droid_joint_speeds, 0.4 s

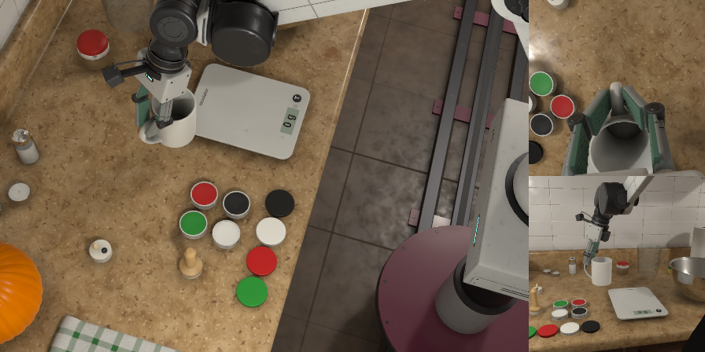R joints -8 34 118 14 78 128, 778 167 129, 17 27 -95, 85 -52 1, 14. Torso joints 331. Camera 460 773 1236, 8 -46 -89, -96 -28 6

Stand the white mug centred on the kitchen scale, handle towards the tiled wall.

[0.10, -0.21, 0.13, -0.15, -0.11, 0.64, 1.00, 0.000]
